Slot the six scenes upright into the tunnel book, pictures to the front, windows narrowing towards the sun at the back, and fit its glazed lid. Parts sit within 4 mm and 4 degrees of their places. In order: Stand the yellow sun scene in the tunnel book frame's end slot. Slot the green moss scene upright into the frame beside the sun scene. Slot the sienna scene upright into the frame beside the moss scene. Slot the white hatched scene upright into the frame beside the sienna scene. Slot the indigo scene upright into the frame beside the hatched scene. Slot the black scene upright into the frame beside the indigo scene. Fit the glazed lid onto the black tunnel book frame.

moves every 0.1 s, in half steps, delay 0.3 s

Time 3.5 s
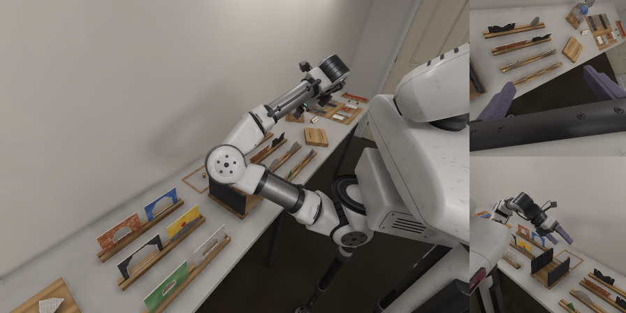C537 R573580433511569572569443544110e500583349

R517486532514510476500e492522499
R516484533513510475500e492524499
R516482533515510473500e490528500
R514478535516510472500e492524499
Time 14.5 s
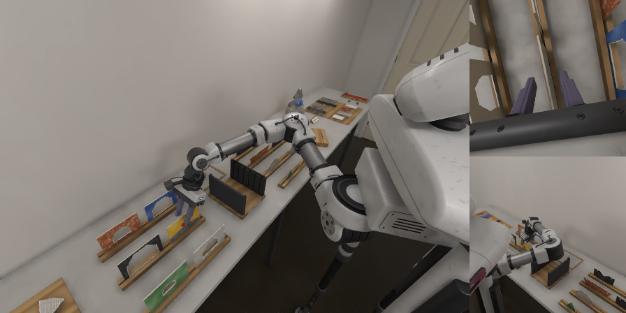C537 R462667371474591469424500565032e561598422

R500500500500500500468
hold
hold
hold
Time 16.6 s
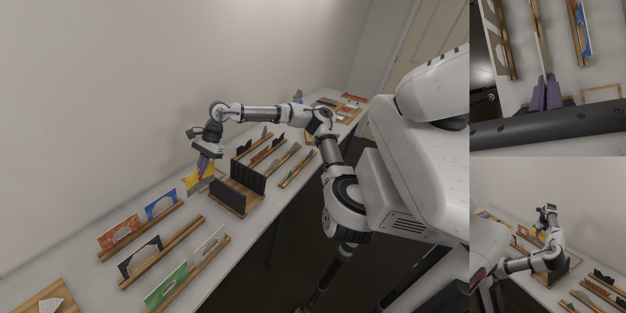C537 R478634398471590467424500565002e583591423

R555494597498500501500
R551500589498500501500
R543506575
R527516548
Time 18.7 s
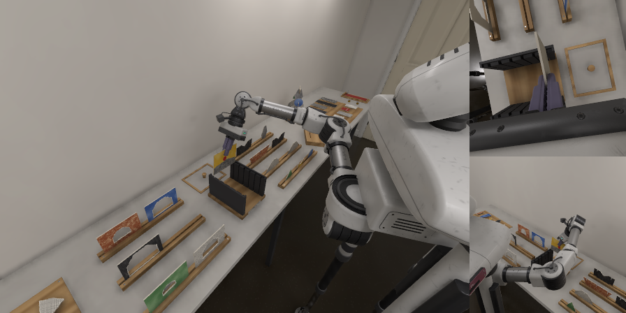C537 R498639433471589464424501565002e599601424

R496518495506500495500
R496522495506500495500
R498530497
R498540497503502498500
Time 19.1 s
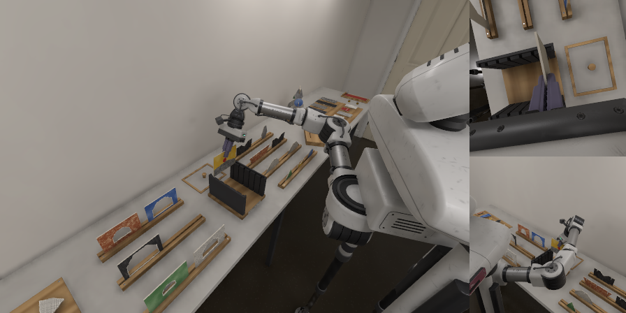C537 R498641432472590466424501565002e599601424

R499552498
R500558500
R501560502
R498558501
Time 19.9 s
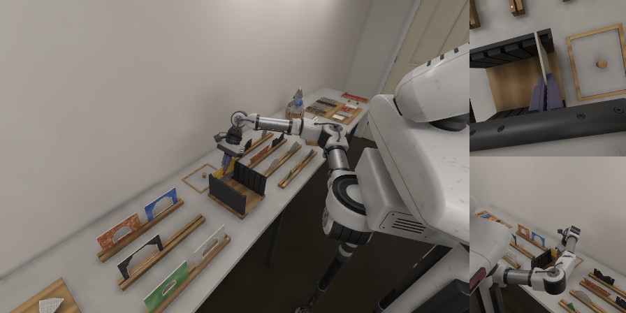C537 R497661431475592469424501565002e599608425

R500508500
hold
hold
R498502501500500500513
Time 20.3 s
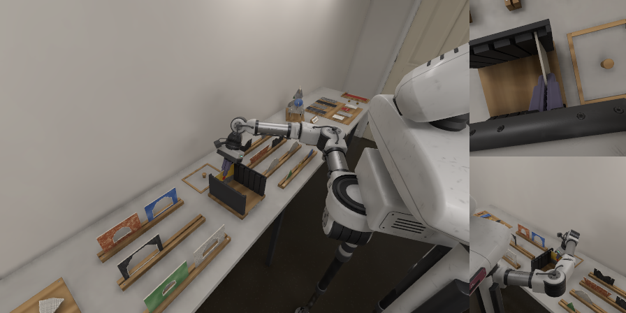C537 R497666431474592469424500565002e599611425

hold
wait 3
R500500500
hold
hold
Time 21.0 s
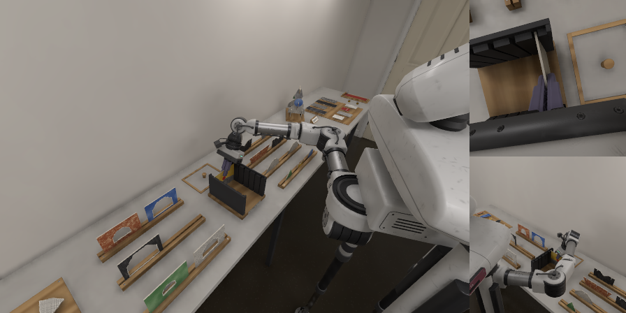C537 R497666431474592469424500565009e599612425

hold
hold
R500488500
R500470500500500500517
R500446500
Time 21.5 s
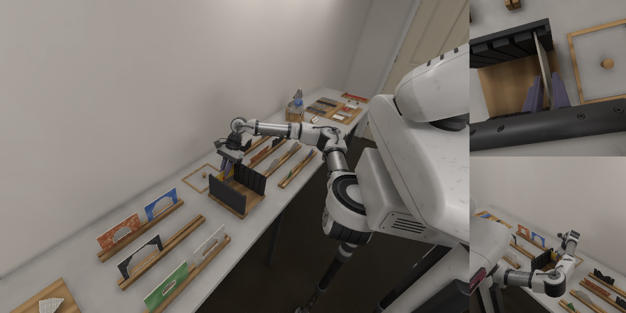C537 R497666431474592469424500565015e599612425

R499428496
R494424476
R485434451
R476456423
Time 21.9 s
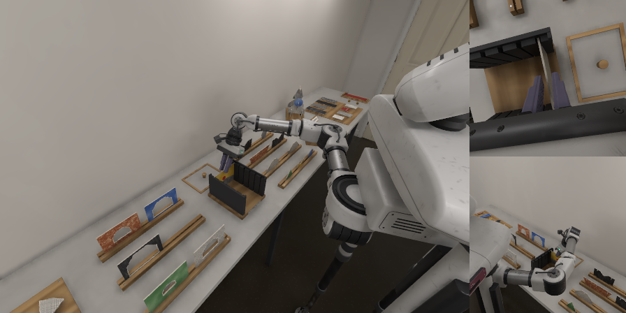C537 R497659431474592469424500565017e599609425

R470476402e482468496
R467492392
R465500390
R465504390
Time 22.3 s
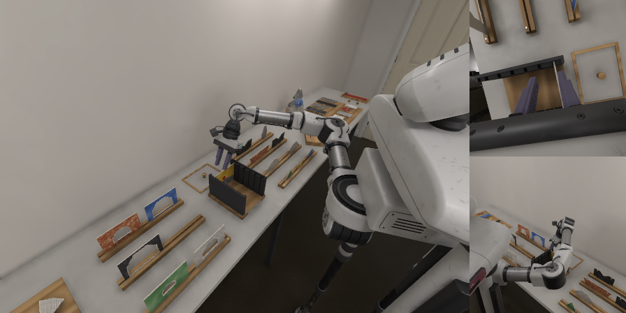C537 R493647420474592470424500565032e598602424

R465506390
R465506390
R465506390
R465506390
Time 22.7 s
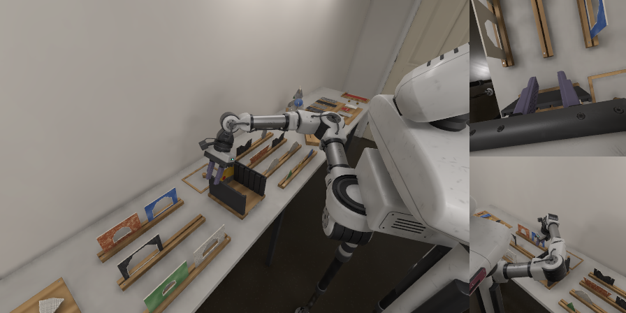C537 R486647397474592470424500565032e592597424

R465506390500498500500
R465506390
R465504390e417498491
R465504390e415504488
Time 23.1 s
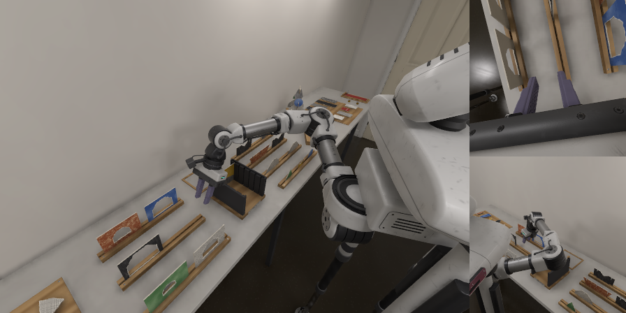C537 R479648375474592470424500565032e581593423

R465504390e410496479
R467506392e406502474
R467506392e404512471
R466508395e405506462
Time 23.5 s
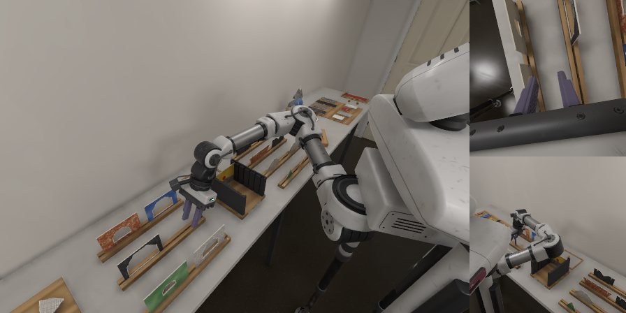C537 R472649352474592470423500564032e564590421

R467512399
R473522410
R478532426
R486534455
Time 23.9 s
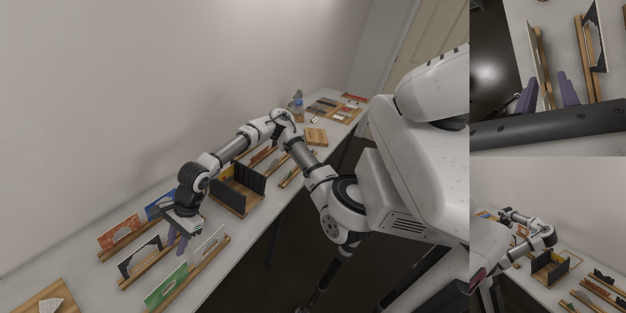C537 R465651330474592470423499564032e544591414

R494530479
R499518496
hold
hold
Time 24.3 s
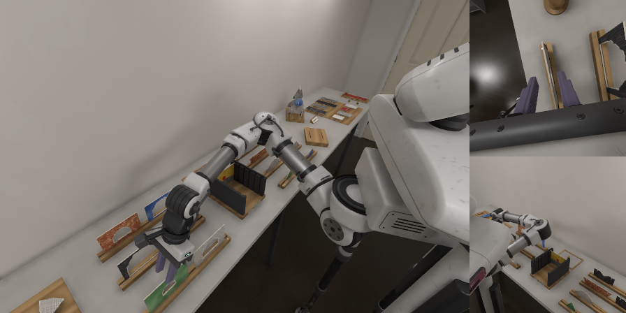C537 R461657317474592470423499564032e531591406

hold
R498508501
R497520502
R497534502
R498542501
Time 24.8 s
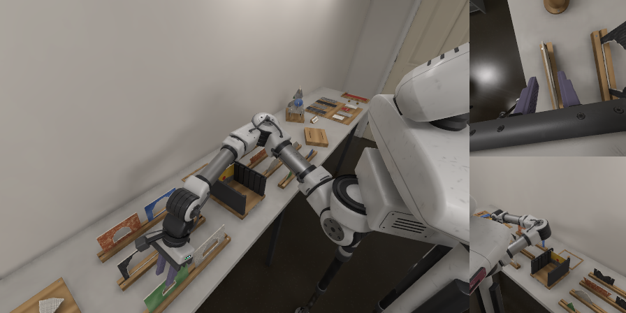C537 R461659317474592470423499564032e530591406

R500538500
R500528500
R500514500
hold
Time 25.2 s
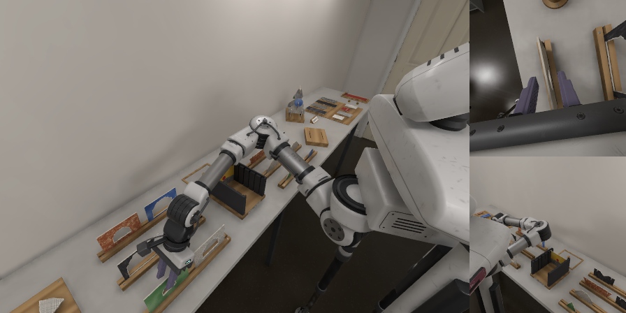C537 R460666317474592470423499564032e529594406

hold
R501500502500500500468
hold
R500500500
hold
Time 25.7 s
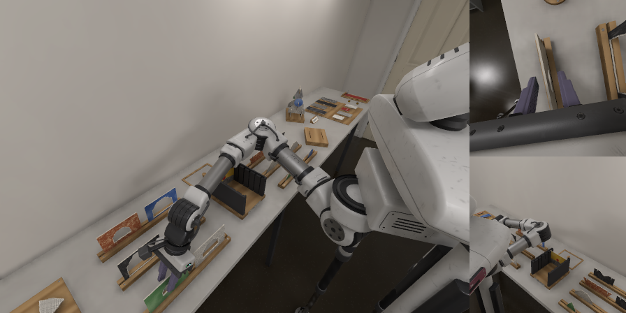C537 R460668317474592470423499564032e528596406

hold
hold
hold
hold
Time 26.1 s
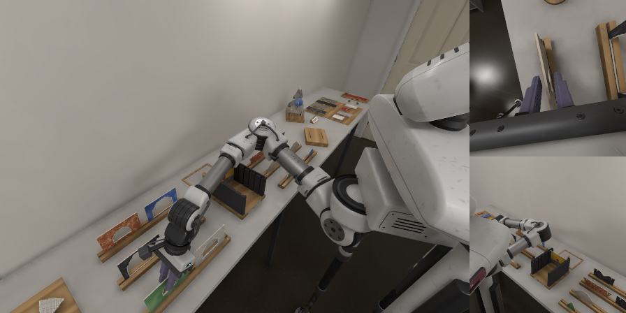C537 R460668317474592470423499564014e528596406

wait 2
R500486500
R500470500
R500444500
R500420500
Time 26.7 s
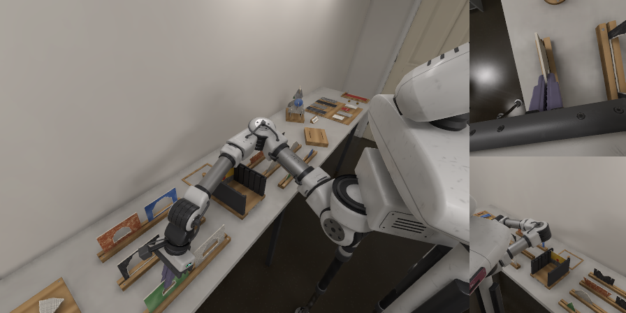C537 R460668317474592470423499564002e528596406

R502400499
R501390502497500500500e512488503
R504388512e516500511
R511396527
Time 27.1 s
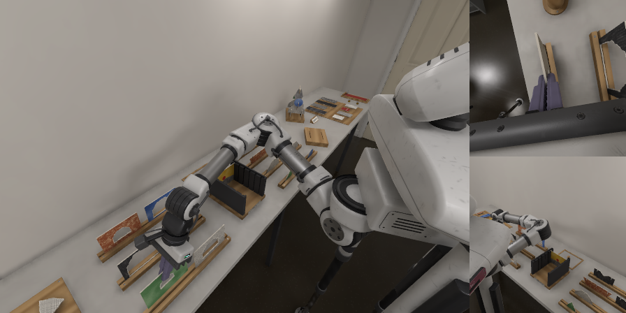C537 R460655317473592470423499564002e530591406

R522418554498500501500
R532446581
R537474600498500501500
R539492606
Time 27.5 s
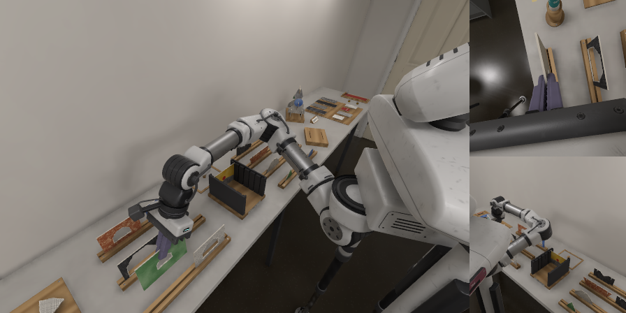C537 R462633321473591469424500565002e534588407

R541502608
R542504607498500501500
R542504607
R540504608e591522523
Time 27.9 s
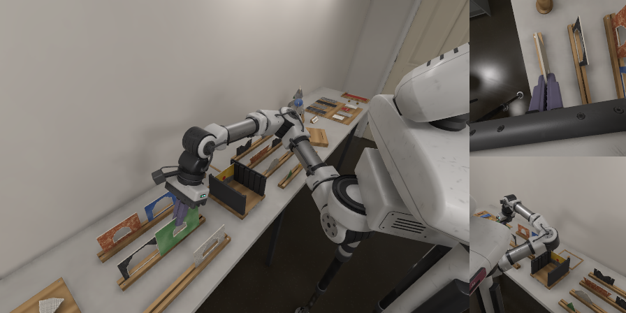C537 R469628341472591468424500565002e551591417

R541502608500500500500e588516515
R542502609e583522512
R542502607498500501500
R542504607
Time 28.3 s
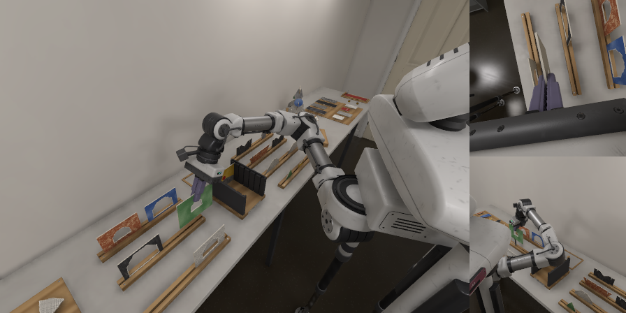C537 R478629363472590467424500565002e569598424

R541502608
R541502608500500500500
R541502608
R542504607498500501500
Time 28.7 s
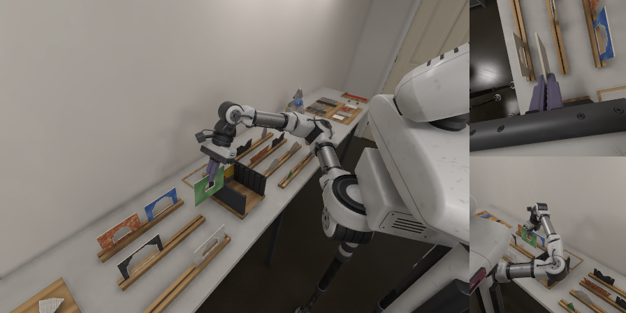C537 R487629385471590466424500565002e586604426

R542504607
R541504605
R535512594
R530524578500500500500
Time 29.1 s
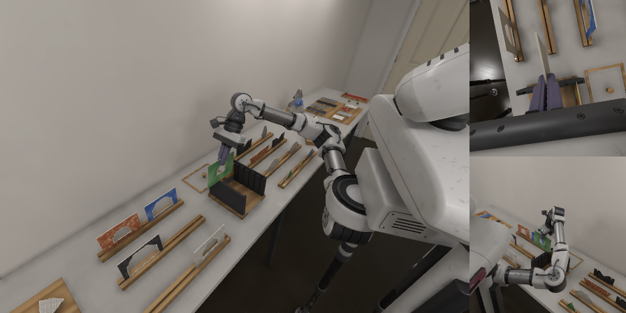C537 R496630407471589465424500564002e596610426

R518530549
R507528522
R501518504
hold
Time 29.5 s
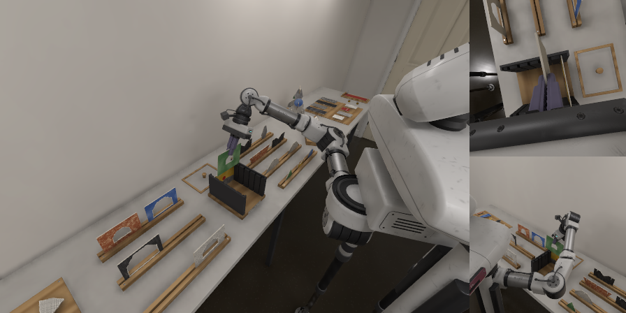C537 R503633426471589464424501564002e601614425

hold
hold
R500502500
R498506501500502500500
R498508501
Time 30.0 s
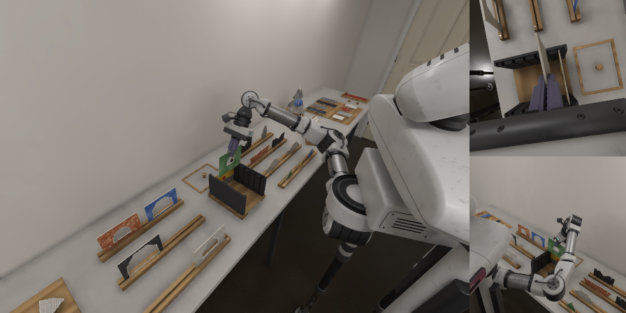C537 R503636427471589464424501564002e602616425

R501508502
R502508503e504498499
R504506505
R502506503502500499500
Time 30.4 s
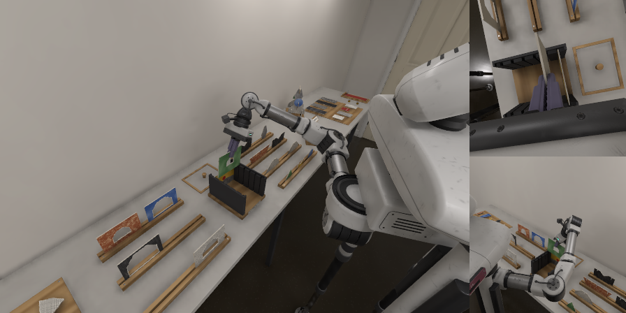C537 R503637427471589465424501565002e602616425

R501506502
R499508498503500498500
R498512497505500496500
R496518495506500495500
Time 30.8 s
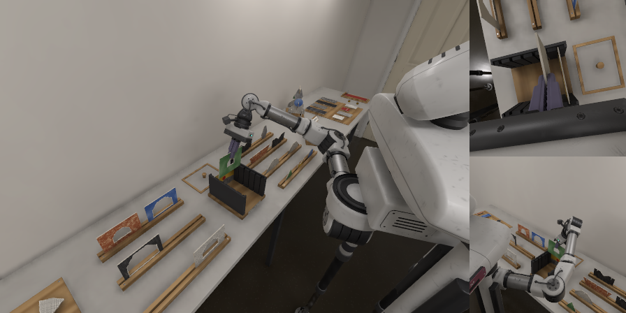C537 R503639428471589465424501565002e603616425

R496524495506500495500
R496530495505500496500
R496540498503500498500
R497550500
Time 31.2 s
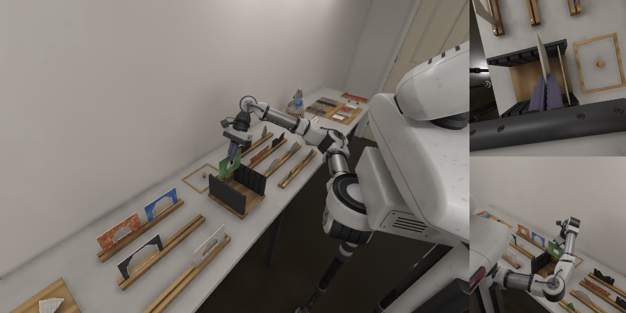C537 R503642427473591468424501565002e602616425

R500558500
R500562500
R501560502
R500552500
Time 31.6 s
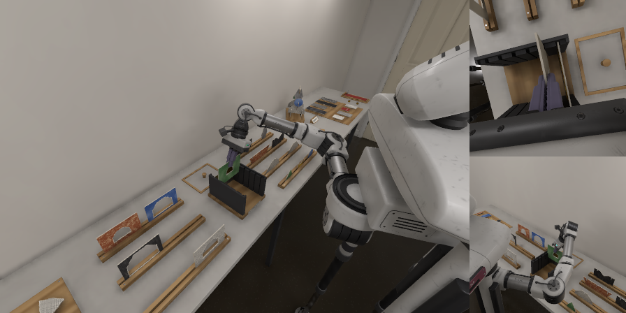C537 R502650427475592470424501565002e602619425

R500542500
R498530501
R498518501
hold
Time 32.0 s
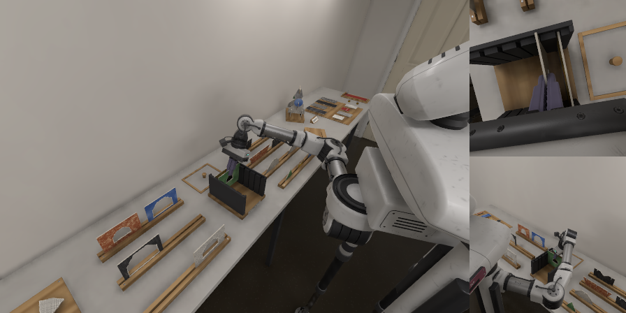C537 R503662426475592470424500565002e604626424

hold
hold
R500502503500500500513
hold
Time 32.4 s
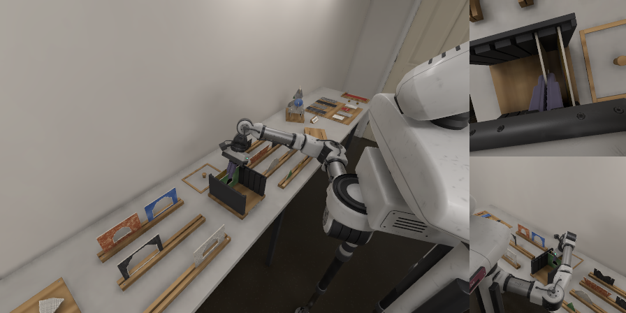C537 R502665426475592470424500565002e604628424

hold
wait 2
R502498499
hold
hold
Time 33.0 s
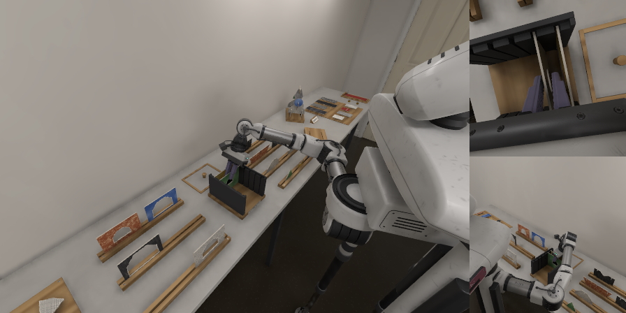C537 R502666427475592470424500565015e604628424

hold
R500486500
R499470498500500500517
R494450495
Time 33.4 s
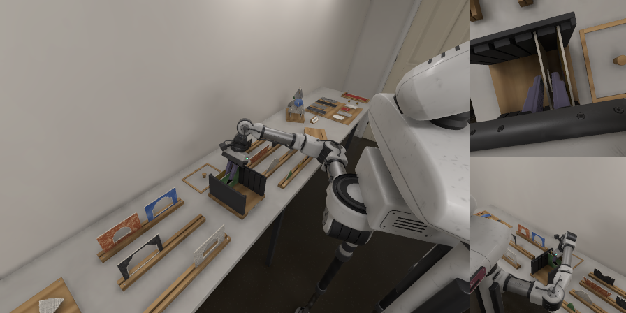C537 R503666427475592470424500565015e604628424

R484436489
R461438472
R436450453
R415472439498500501500
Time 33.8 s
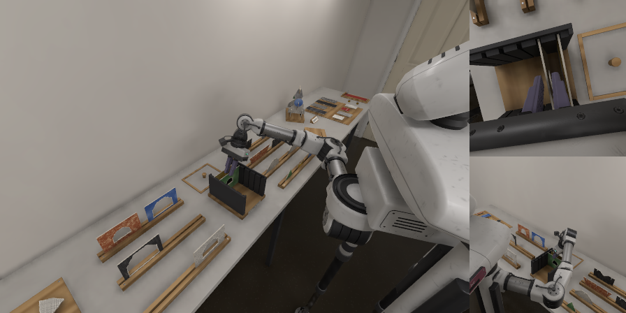C537 R502658426475592470424500565016e603625425

R409486434
R406498434497500502500
R406500434
R405502432
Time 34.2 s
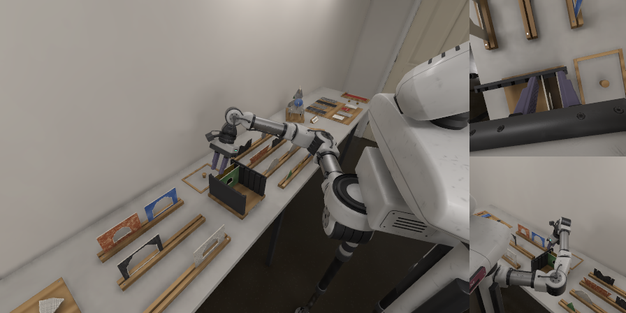C537 R488650416474592469424500565032e593618427

R407502433498500501500
R407502433
R406502434500500503500
R406502434500500503500
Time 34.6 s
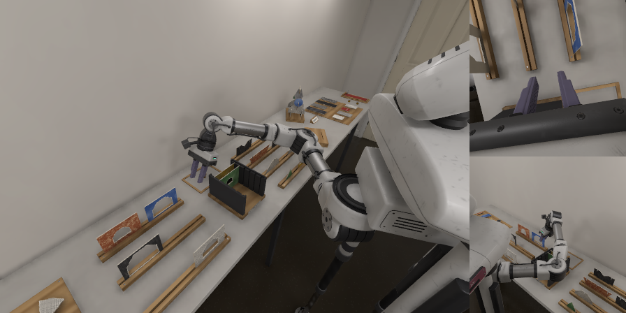C537 R468649403474591468424501565032e574616427

R406504434
R407502433497500502500
R407502433
R406502434
